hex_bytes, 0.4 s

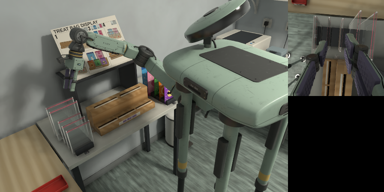R -389 527 967, -29 91 -28, -70 0 72, 30. Base. Camera 862, -3 53 85, 100 6 0

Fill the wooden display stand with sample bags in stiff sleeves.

85AAC7AFC7E67F8892BF1800800800
